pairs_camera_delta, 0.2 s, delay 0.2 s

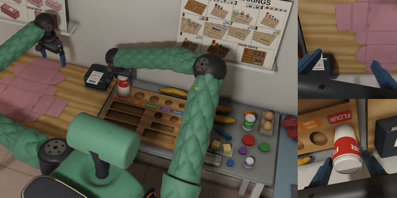R -127 -107 1780, 11 37 92, -95 -23 21, 65. L -451 -187 1699, -1 68 73, -85 -39 35, 110. Camera 1359, 1 -68 -73

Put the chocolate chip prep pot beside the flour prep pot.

R: position x=+0 y=-2 z=-7 grip=+7 | L: position x=+0 y=+0 z=+0
